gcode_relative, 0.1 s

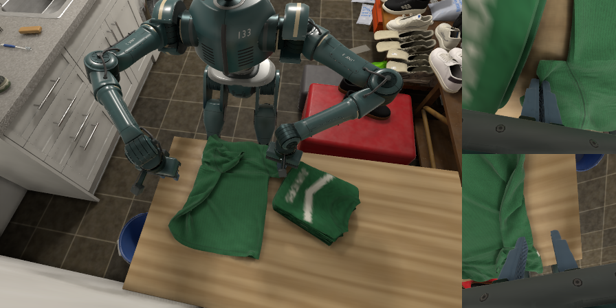R 541 -114 986, -13 1 -99, -3 -100 -1, 35. L 394 231 849, 1 0 -100, -23 -97 0, 3. Base. Camera 837 200 1738, -46 -16 -87, -19 98 -8

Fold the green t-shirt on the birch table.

T1 G91 G1 X11.8 Y-12.4 Z4.8 A-0.1 B0.5 C0.9 S34.5
T2 G91 G1 X0.0 Y0.0 Z0.0 A0.0 B0.0 C0.0 S2.6
